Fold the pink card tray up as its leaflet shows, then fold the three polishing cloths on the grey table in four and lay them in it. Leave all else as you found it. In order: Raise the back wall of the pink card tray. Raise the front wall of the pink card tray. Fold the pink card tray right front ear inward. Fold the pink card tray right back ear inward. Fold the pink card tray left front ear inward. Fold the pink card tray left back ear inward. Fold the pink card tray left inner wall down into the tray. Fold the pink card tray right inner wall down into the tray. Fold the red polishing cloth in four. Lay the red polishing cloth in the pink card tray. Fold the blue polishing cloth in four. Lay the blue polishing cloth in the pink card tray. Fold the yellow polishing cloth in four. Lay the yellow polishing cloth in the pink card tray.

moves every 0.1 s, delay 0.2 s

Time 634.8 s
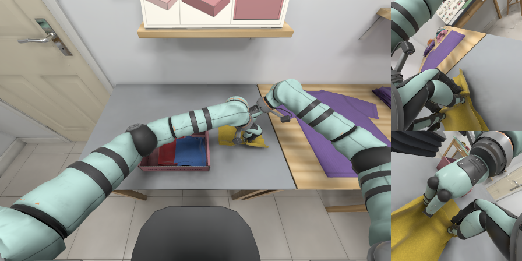C558 R550621325500600500400500493000t513529604i518542605m503541605e609579267 L552621309500600500400500491000t511470605i518460605m503458606e459582287 E500545

R499478498500501500500 L498477497499501500500
R499478497500502500500 L498477497499502500500
R499477497 L498478496500502500500
R498477496499501500500 L497478495
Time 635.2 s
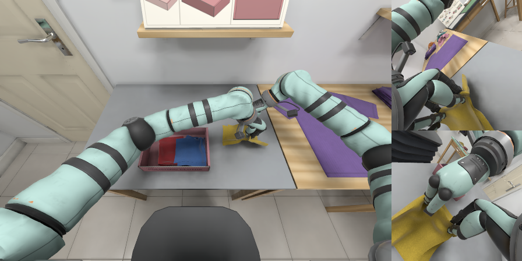C558 R550613325500600500400500494000t513529605i518541605m503540605e611574267 L551612308500600500400500493000t511470605i518460605m503458606e458578289 E500545

R497478494499501500500 L496478493500502500500
R497477493500501500500 L495478492
R497477492500501500500 L495478491500502500500
R497478491500501500500 L494478491500502500500
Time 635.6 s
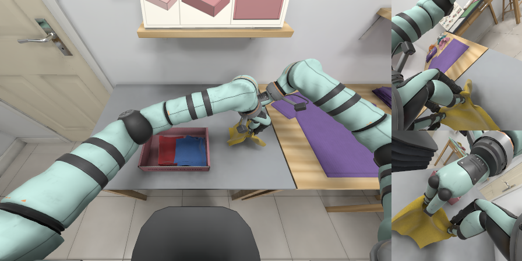C558 R549603323500600500400500497000t513529605i518541605m503540604e613568267 L551603306500600500400500496000t511470605i518460605m503458606e457573291 E500545

R495479491500501500500 L493479490499502500500
R493479490500501500500 L491479489
R489479489500501500500 L487480488500501500500
R484480488 L483480487
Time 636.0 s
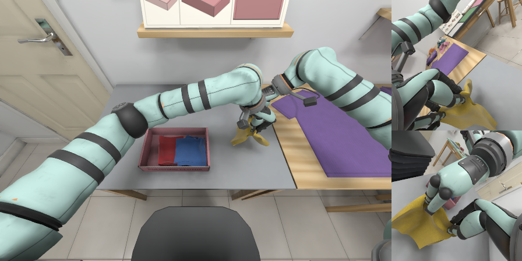C558 R548594320500600500400500498000t513529605i518541605m503540604e615563266 L548594303500600500400500499000t511470605i518460605m503458606e455568293 E500545

R479481488500501500500 L478481487
R476483489 L476483488499501500500
R474487490500500499500 L475487489
R474491492500500498500 L474491491500501499500
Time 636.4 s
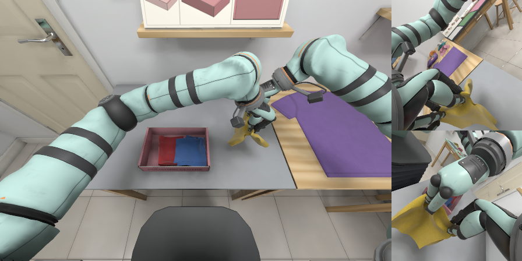C558 R542586315500600500400500500000t513529605i518541605m503540604e614559268 L541586298500600501400500499000t511469605i518460605m503458606e449564296 E500545

R472493494500500497500 L471494493500500497500
R469494495500500497500 L469495495499500496500
R466495497500500496500 L467495496499500496500
R466496498500500496500 L466496496499500497500
